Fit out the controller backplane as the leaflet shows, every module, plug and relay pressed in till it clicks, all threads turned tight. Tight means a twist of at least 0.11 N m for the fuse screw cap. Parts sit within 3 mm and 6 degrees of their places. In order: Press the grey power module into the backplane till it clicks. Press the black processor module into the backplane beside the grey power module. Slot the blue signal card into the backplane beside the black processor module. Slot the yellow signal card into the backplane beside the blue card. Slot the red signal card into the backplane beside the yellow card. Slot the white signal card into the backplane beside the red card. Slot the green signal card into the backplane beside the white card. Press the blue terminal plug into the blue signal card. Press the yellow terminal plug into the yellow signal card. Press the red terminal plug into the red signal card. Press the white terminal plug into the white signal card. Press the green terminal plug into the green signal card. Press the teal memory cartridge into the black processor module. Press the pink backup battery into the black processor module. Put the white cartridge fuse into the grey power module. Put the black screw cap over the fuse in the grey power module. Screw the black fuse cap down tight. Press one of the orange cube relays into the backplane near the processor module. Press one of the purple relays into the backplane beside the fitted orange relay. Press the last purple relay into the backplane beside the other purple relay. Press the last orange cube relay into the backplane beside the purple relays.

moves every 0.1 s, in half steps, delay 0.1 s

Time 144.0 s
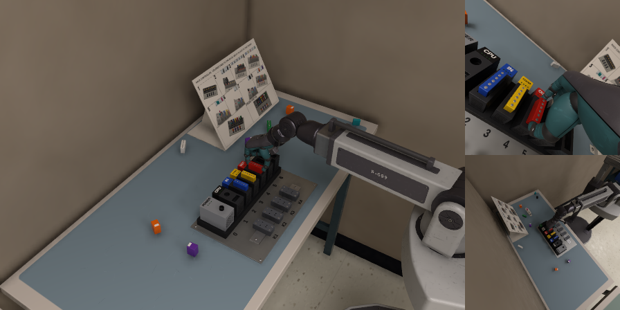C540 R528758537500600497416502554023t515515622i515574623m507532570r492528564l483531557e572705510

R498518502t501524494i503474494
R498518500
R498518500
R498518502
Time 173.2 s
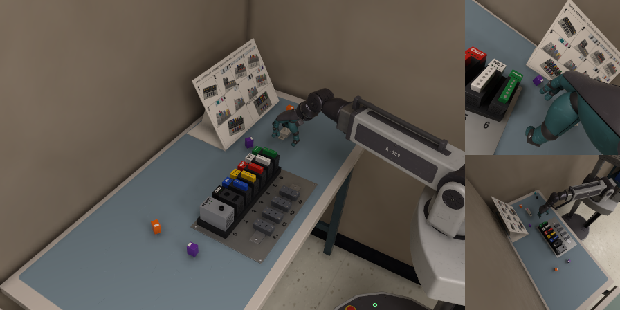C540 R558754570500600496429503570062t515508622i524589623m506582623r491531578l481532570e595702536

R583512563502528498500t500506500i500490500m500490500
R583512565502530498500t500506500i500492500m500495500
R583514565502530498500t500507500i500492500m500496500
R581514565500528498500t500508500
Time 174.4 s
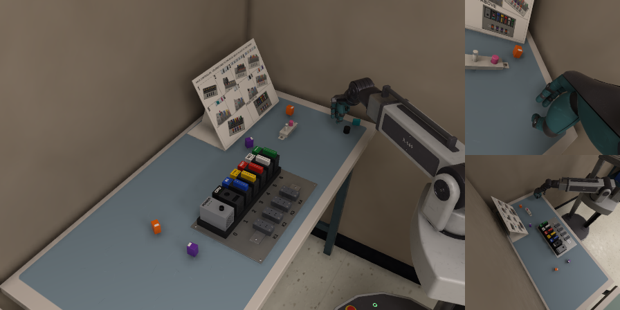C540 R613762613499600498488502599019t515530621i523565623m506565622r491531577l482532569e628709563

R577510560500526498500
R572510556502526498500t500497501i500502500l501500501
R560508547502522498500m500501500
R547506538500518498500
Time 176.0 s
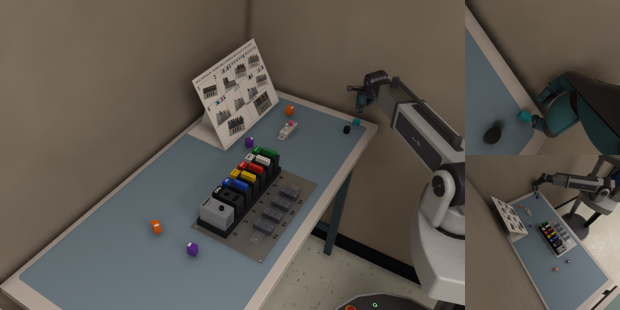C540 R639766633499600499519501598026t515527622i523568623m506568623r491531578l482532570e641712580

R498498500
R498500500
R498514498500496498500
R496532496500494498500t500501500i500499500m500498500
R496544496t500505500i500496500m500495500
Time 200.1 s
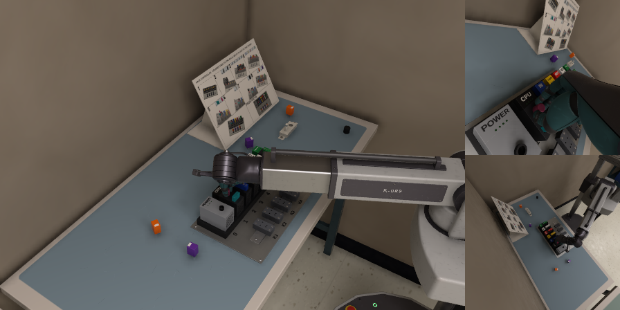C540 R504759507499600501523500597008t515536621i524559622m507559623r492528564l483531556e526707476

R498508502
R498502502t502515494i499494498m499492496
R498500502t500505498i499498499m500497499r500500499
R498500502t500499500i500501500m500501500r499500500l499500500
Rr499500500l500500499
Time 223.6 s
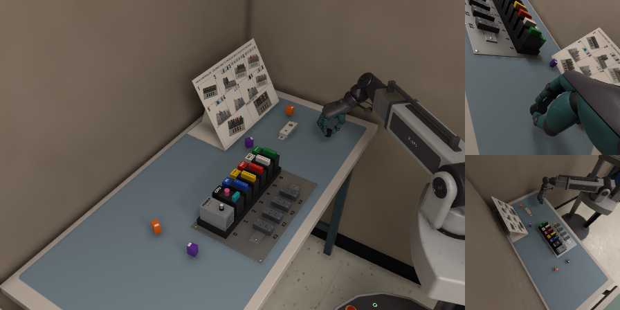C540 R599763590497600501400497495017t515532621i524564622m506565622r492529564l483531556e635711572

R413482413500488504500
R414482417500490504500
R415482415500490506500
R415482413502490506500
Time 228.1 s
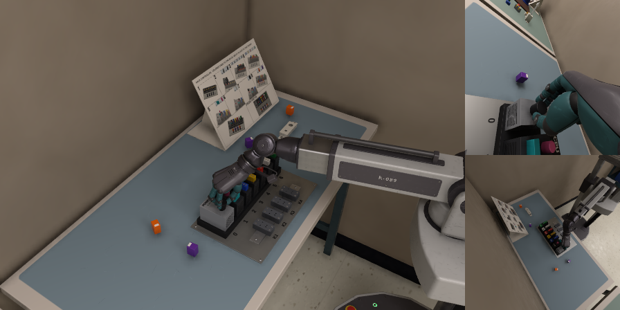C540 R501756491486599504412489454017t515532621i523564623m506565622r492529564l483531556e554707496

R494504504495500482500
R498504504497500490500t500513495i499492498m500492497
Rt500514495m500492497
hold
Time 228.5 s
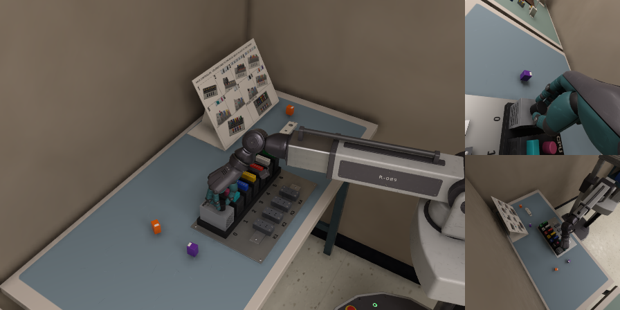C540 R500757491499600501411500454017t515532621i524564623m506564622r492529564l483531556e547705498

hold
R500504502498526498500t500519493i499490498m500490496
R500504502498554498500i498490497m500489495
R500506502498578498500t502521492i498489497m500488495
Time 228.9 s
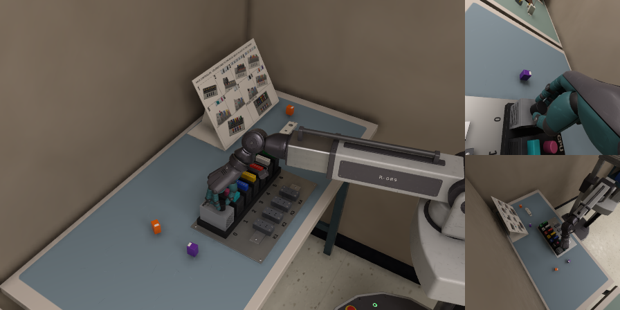C540 R500757491501600500408501461017t514532621i524563623m506564622r492529564l483531556e547705497

R498508502498596500500
R500506502500606500500
R500506502500606500500
R498508502500606500500
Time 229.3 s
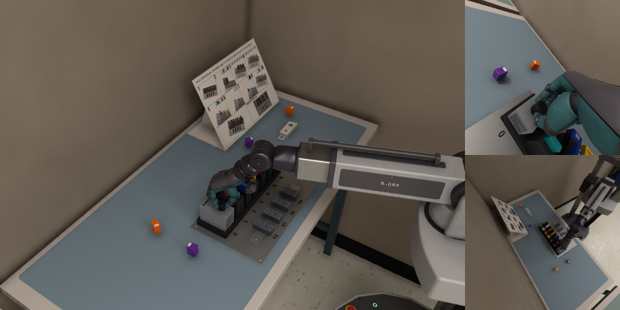C540 R500757491502600498404502528016t514533621i524563623m506564622r492529564l483531556e551705482

R498508502502608500500
R498508502502608498500
R498508504500608498500
R500508504500608498500
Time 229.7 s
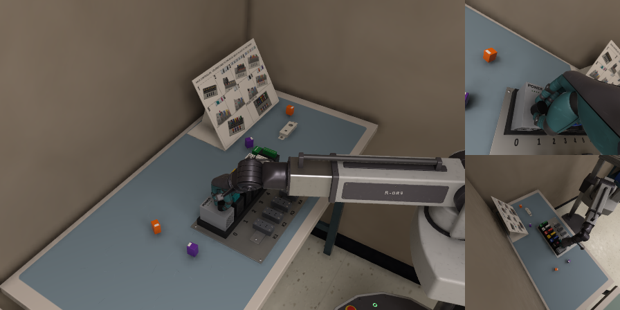C540 R500757491500600498454501589016t514532621i524563623m506564622r492529564l483531556e541705467

R500508504500608498500
R500508504498610498500
R500508504498604498500t504521491m500489496
R500508504498586498500
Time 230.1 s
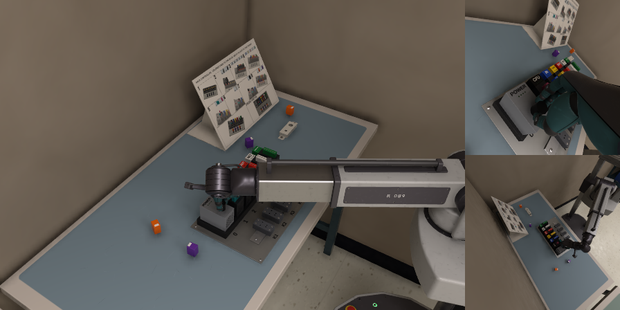C540 R500757491498600499534501594016t514532621i524563622m506563622r492529564l483531556e520705463

R500508504498566498500
R500508504498536498500
hold
hold
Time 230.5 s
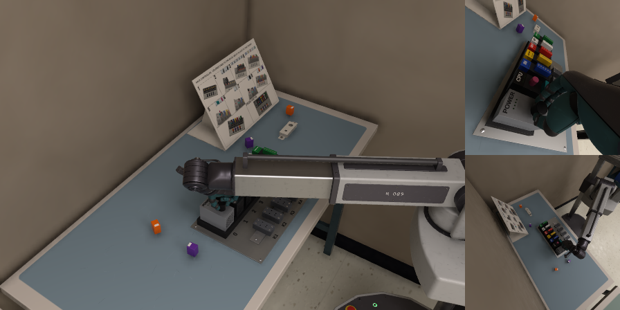C540 R500757491498600500574501567016t514532621i524562622m506563622r492529564l483531556e507705468

R500506502t503517494i498493498m500492497
R500504502t501506498i499497499m500497499
R500502502t500499500i500501500m500501500r500500501
Rr500500501
Ri500501500m500501500r500500499
R500502502500496500500t500499500i500501500m500501500r500500499
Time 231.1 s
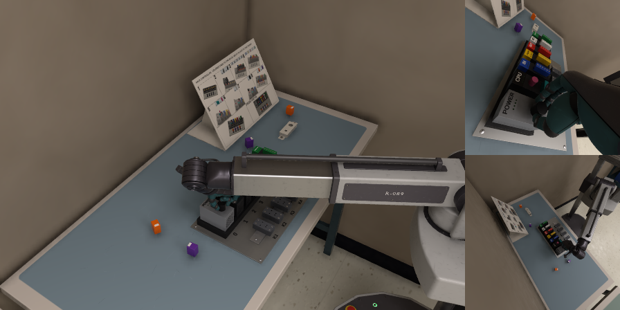C540 R500757491499600500575501566020t514529621i524564622m506565622r492529565l483531556e507705468

R500500502500476500500t500497500i500503500m500503500r499500500
R500500500500452500500t500495500i500505500m500505500r500500501
R502500500500426500500i500504500
R502500502500408500500t501498500i500503500r500500504l500499505
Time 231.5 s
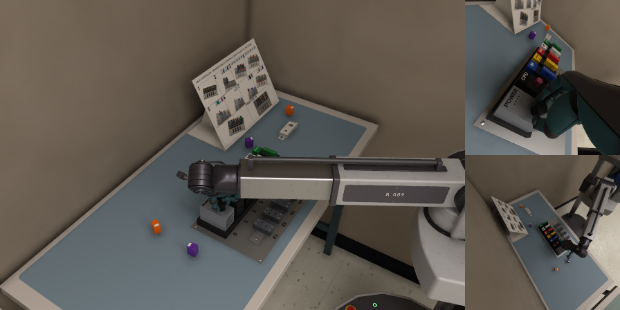C540 R500757491499600499555501583027t514526621i524568622m506569622r492529565l483531556e511705465

R502500500502398500500t501499500i500502500r500499506l500500509
R500500500502398502500m500501501r499502509l500499508
R502498500500396502500t501499501l500501508
R502498502500398502500r499502505
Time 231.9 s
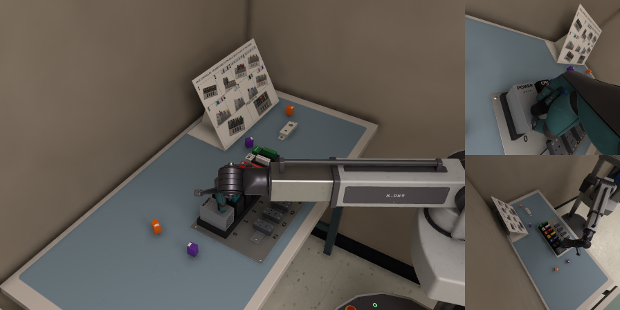C540 R500757491501600499483501598031t514524621i524570623m506571623r492530573l483530564e531705463

R502500504502396502500i499501500l500502504
R502500502500396502500r500500502l500501502
R502498504500398502500l500501502
R500498506500398504500l500501502
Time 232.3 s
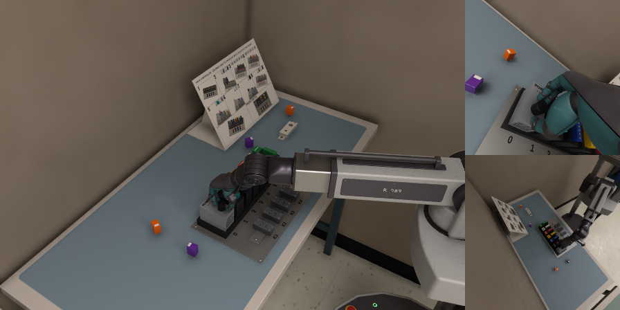C540 R500757491503600499418502557032t515524622i523571623m506571623r491531578l482532569e547705473

R500500506498398504500
R500498504498398502500
R498498504500398500500l500500501
R496498506498396500500
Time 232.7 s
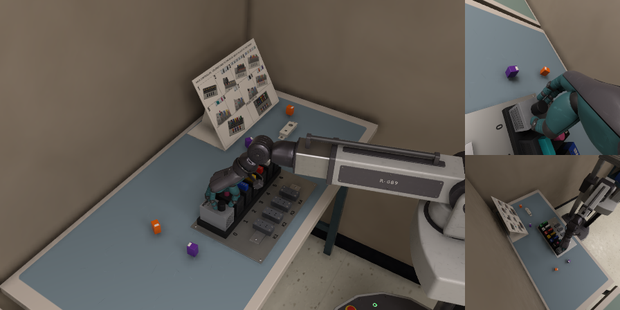C540 R501757491502600501402502483032t515524622i523571623m506571623r491531578l482533570e551705489

R498500504496398500500
R498500504498398500500t500503500i500501501m500498500
R498500502498414500500t500506500i500498501m500495500
R498498502496438500500i500497500m500495500
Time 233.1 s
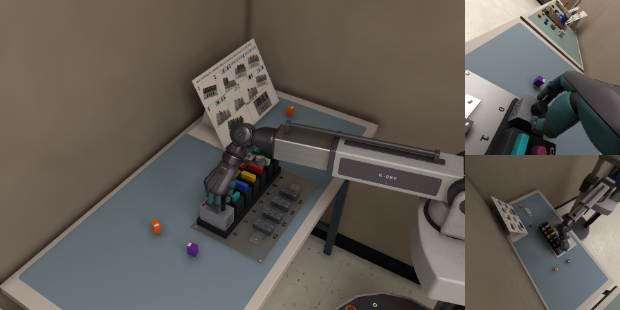C540 R500757491500600502440502420031t515525622i523572623m506570623r491531578l482532570e539705504

R498498502498466498500t500505500i500493500m500495500
Rt500505500i500492499m500495500
R500500502t500505500m500494500
R500500502498502500500t500502499i500498499m500498499
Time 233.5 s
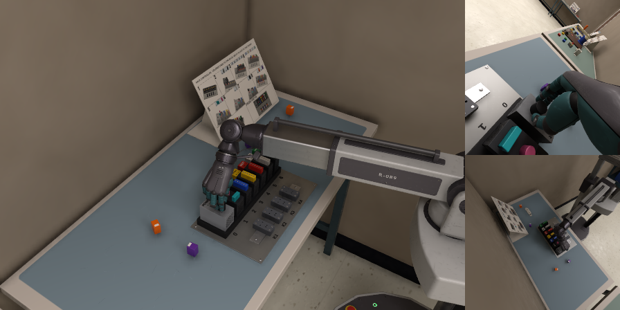C540 R500757491501600501458502409020t515530623i523565623m506565623r491531578l482532570e531705508

Rt501510496i499494499m500495497r500500498l501500499
R500502502500506500500t502519492i499490498m500490495r500499496l501499496
R500502502500524500500t503524490i498487497m499487495l502499496
R500504502500544500500i498487497r500499496l502499496
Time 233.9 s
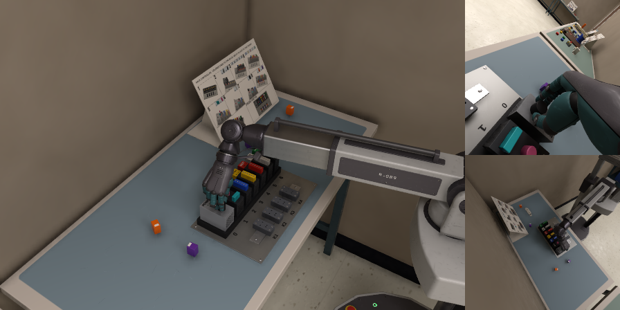C540 R500757491501600501454501411018t515531622i524564623m506564623r491531576l482532568e532705508

R502506502500570500500r500499496l501500496
R500506502500590500500i498487497m500488495r500499496l501499496
R500506502500600500500r500499496l501499496
R500506500500602502500r500499496l501500496
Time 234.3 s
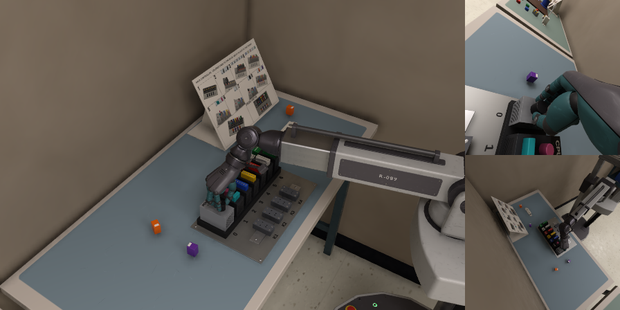C540 R500758491502600500413502450017t515532622i523565623m506564623r492529572l483531562e543705501

R500506500500600502500
R500506500500600500500r500499496l500500498
R500506500500602500500i498486496r500499496l500500498
R498506500502600500500
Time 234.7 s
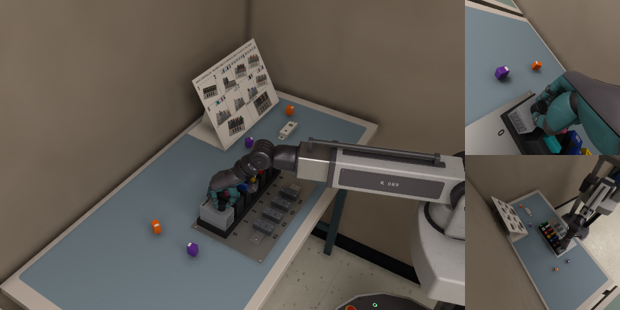C540 R500758491501600498403502524017t516532621i523565623m506564623r492528568l484531559e552705485

R498506500502602500500
R498506500500602498500r500500497
R498506502500600498500
R498506502500600498500
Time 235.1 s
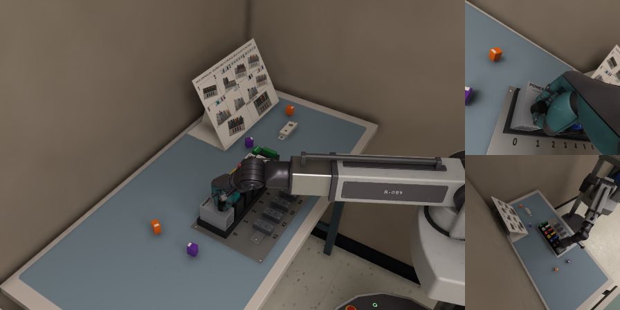C540 R500758491500600498447502585017t516532622i523564623m506563622r492528566l484531557e545705470

R498506502500602498500
R498506502500602498500
R498506502498600498500
R498506502498598496500
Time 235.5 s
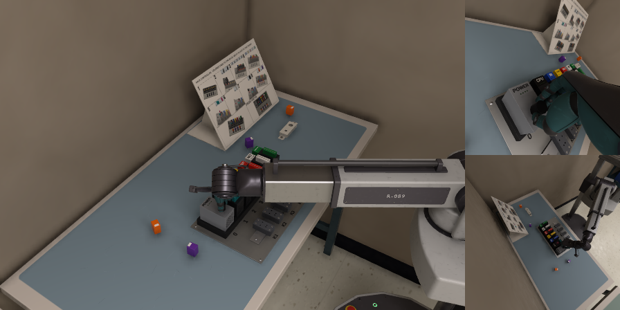C540 R500758491498600499520501598017t516531622i523564623m506563622r492528565l484531557e527705462

R498506504498584496500
R498506504498562498500
R500506504498534498500
hold
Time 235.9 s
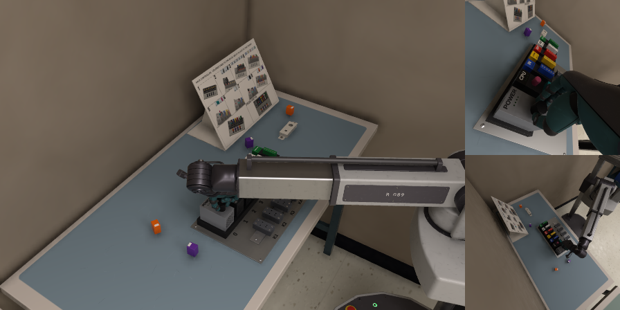C540 R500758491498600500569501573017t515531622i523563623m506563622r492528565l484531557e510705466

hold
R500504502t502518493i499491498m500492497
R500502502t500506498i500497499m500497499r500500499
R500500502t500499500i500501500m500501500r500500501
Rr499500500
Ri500501500m500501500r500500499
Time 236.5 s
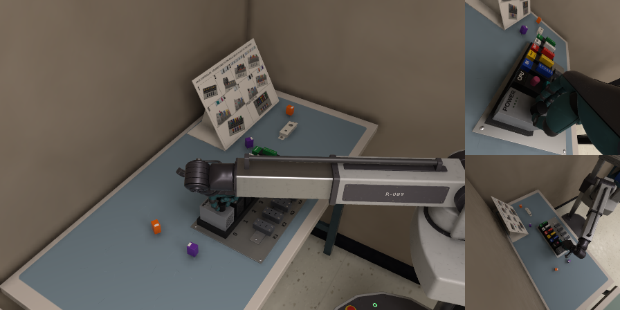C540 R500757491499600500570501571019t515529622i524564623m506563622r492528566l484531557e509705467

R500500502500496500500t500500499i500501500m500501500r500500499
R500500502500476500500t500498500i500503500m500503500
R500500502500452500500t500495500i500506500m500506500r500500503l500500502
R500500502502428500500l499500505
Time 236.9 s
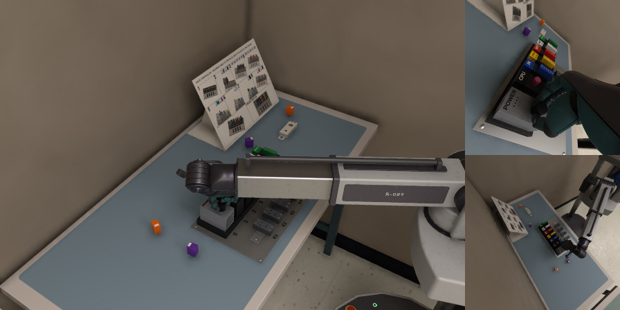C540 R500758491499600499564501577023t515528622i524566623m506565623r492528566l484531557e510705466

R500498502502410500500t500497500i500503500r499503507l499501510
R502498500502402500500r499502506l499500506
R502500500500398502500r500501504
R502500500500398502500r500501503l500501502
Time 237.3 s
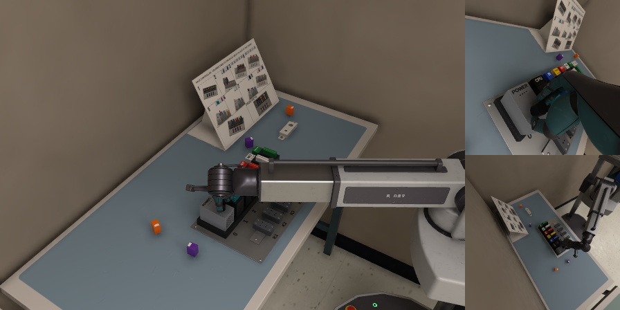C540 R500757491500600499507501600032t515524622i524571623m506571623r491530573l482531564e527705463

R502498502502400502500r500501503l500501502
R500498504502398502500r500502503l500501506
R500500502500398502500r500501502l500501505
R502498502500400502500
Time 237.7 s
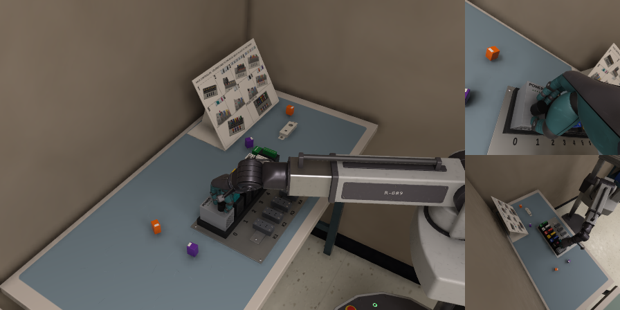C540 R500758491502600499435502576032t515524622i524571623m506571623r491531577l482532567e545705470

R500498504500398502500
R500498506498400502500
R500500506498400502500
R498498504498400502500
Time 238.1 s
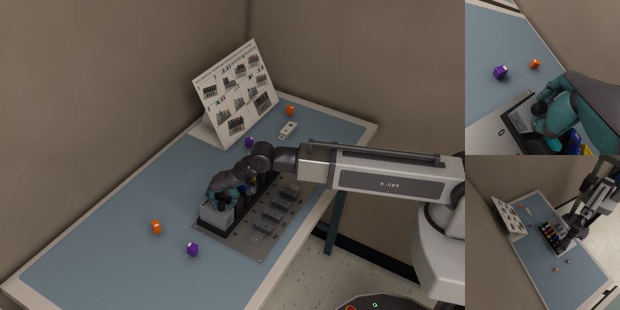C540 R500758491502600501400502509032t515524622i524571623m506571623r492531578l482532570e551705486

R498498504498400500500
R498500504498398500500
R496500504498402500500t500501500m500499500
R496498502498418500500t500505500i500496500m500496500
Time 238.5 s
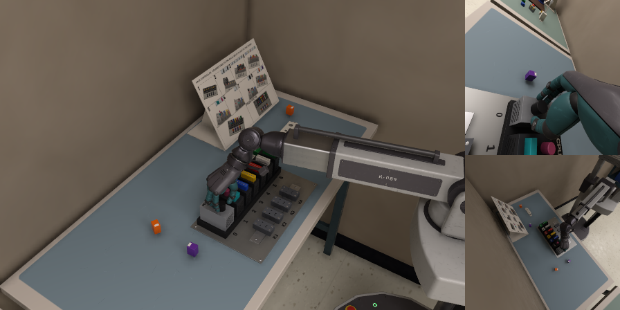C540 R500758491501600502422502438032t515524622i524571623m506571623r492531578l482532570e543705502

R498498502498438498500
R500500502498466498500t500504500i500496500m500496500
Rt500504500i500496500m500496500
R500500502498500498500i500498500m500496500
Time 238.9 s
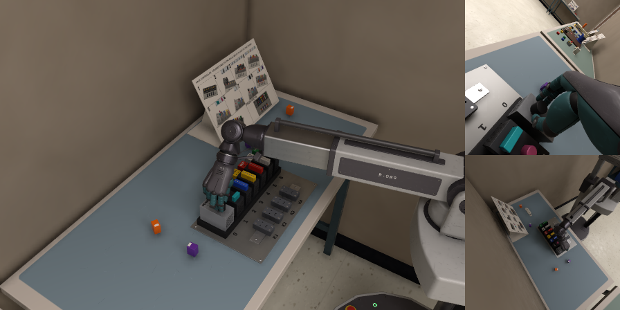C540 R500757492500600502458501409024t515528622i524567623m506567623r492531578l482532570e531705508

Rt500504500i500501500m500501500
R500500502500502500500t500504500
R500500502500506500500t500504499i499496499m500497499
R500502502498522500500t501511496i499491498m500490497r500499496l501500498
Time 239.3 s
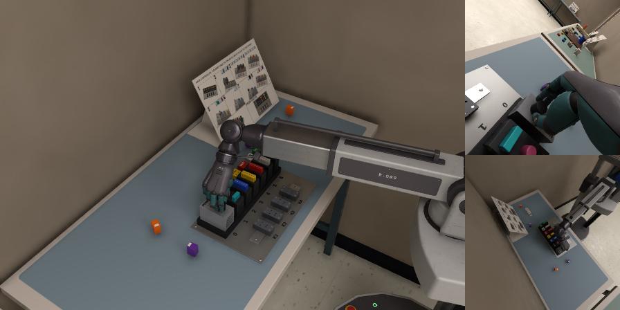C540 R500757492501600501458501409021t515531622i524568623m506567623r492531578l482532570e531705508

R500504500498544500500t502518492i499487497m500487495l502499496
R500504500500572500500t502514494i499490498m500491497r500499496
R500504500500590500500t503517494i498490498m500491497r500499496l502499496
R502504502500598500500t504519493i498490498m499490497r500499496l501499496
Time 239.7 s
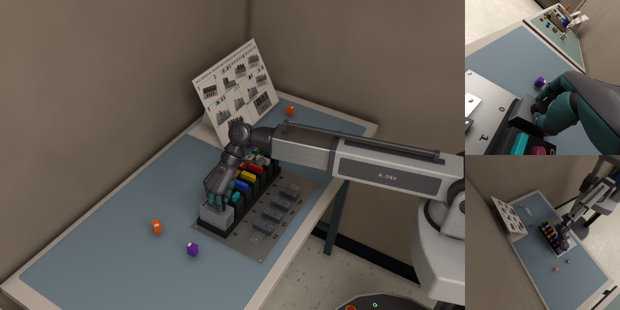C540 R500758491501600500430501428017t514532621i524565623m506564622r492531575l483531567e539706505

R500504502500602502500t504521491i498488497m499489495r500499496l501499496
R500504500502602502500r500499496l501499496
R500504500502600500500m500489496r500499496l501500496
R498504500500600500500r500499496
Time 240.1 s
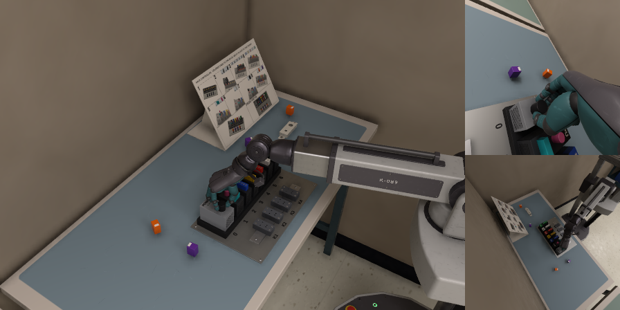C540 R500758491502600499400501496016t515533621i524565623m505563622r492529571l483530562e551706490

R498504500500600500500r500499496
R498504500502600500500m500490496r500500496l500501498
R498504500502602500500
R498504500500602498500
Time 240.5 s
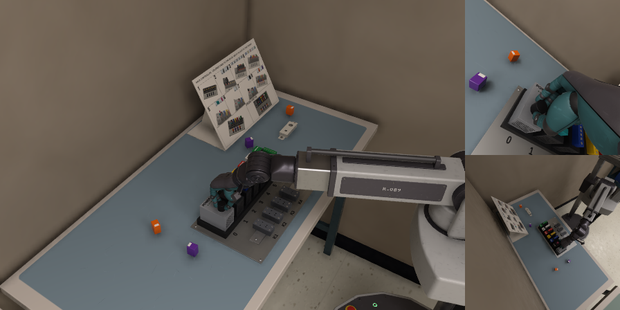C540 R500758491500600498425501566016t515533621i524565623m506563622r492528567l484530558e548706473

R496504502500602498500r500500497
R496504502500600498500
R498504502500602498500
R498504504498602498500
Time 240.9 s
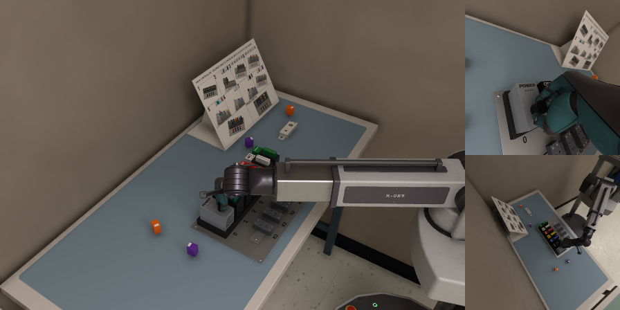C540 R500758491499600499492501600016t515532621i524565623m506563622r492529565l483531557e532706463

R498504504498598498500
R498504504498582496500
R498504504498562496500
R498504504498534498500
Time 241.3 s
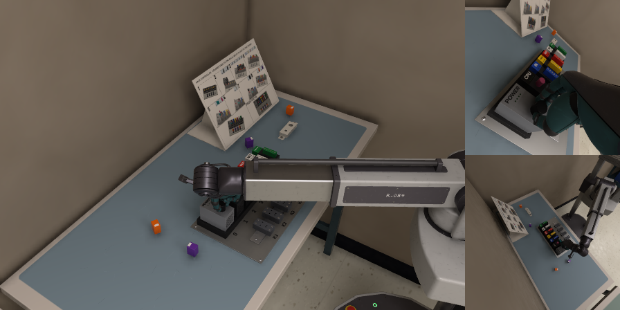C540 R500758491498600500558501581016t515532621i524564623m506563622r492529565l483531557e513706465

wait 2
R500502502t503517494i498492498m500493497
R500500502t501506498i499497499m500498499r500500499
Rt500499500i500501500m500501500r500500501
R500500504r499500500
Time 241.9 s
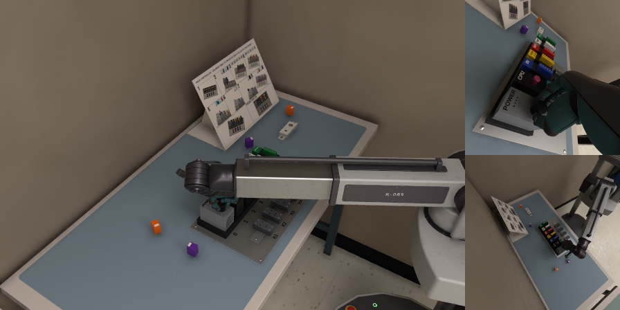C540 R500758491499600500570501572018t515531621i524565623m506563622r492529565l483531557e509706467

Ri500501500m500501500r500500499
R498498502500498500500t500500499i500501500m500501500r500500499
R498498502500478500500t500498500i500503500m500503500
R500500502500452500500t500495500i500505500m500506500r500500503l500500503
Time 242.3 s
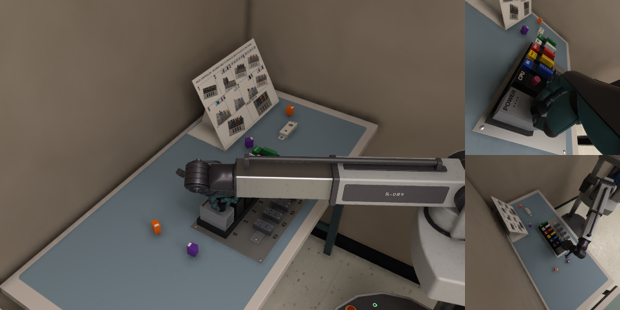C540 R500758491499600499568501574021t514529621i524566623m506565622r492529565l483531557e509706467

R502500502502428500500t501495501m500507500r499501505l499500505
R502500502502408500500r499501505l499501510
R502498500500400500500m500501500l500500506
R502498500500398502500r500501503
